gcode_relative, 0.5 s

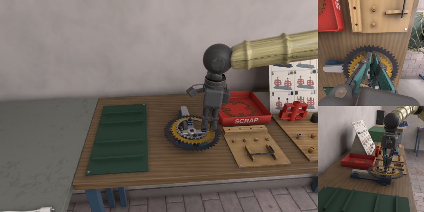R 661 -83 94, 0 0 -100, -88 48 0, 8. Camera 119 229 558, 81 -20 -55, -25 -97 -2

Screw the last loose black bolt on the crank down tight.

G91 G1 X-7.5 Y12.7 Z-0.2 A0.0 B-0.1 C-57.9 S0.0
